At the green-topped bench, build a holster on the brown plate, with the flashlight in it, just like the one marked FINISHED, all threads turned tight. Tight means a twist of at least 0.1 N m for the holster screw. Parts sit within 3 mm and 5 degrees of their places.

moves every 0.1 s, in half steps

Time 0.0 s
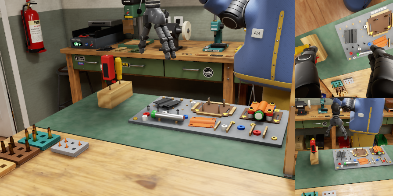C520 R503564580500600500565500424152t500408677i515590678m485590678e499455687

R504498499
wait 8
R506500500t500501500i500499500m500499500
R521512492500498500500t500509500i500491500m500491500
R541528484500496500500t500512500i500488500m500488500
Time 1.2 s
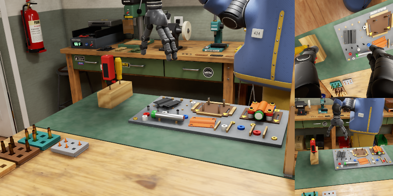C520 R506566579500600500565500424148t500414677i515584679m485584679e499456686

R562546476500494500500t500511499i500489499m500489499
R575558469500492500500t500508499i500490499m500490499e489514450
R579564469500490500500t500507500i500489500m500489500
R581568471500488500500t500506500i500488500m500488500
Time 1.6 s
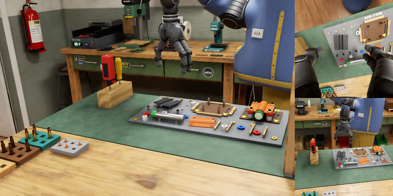C520 R522580573500600501570501429122t500425677i515570678m485570678e497458674

R578572472498488499500t500506500i500488500m500488500
R574574471498488499500t500507500i500488500m500488500e486532433
R564574476498490499500t500508500i500488500m500488500e488532433
R552572481498492499500t500508500i500488500m500488500e485536441
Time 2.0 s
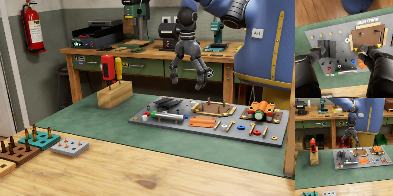C520 R536597567499600501576501435099t500434677i515555678m485555678e495464658

R533558489498494499500t500509500i500488498m500488498e485536462
R518542495t500509500i500488493m500488493e485532481
R509520499t500510500i500488488m500488488e490520493
R504504499t500510500i500487485m500487485e495508503
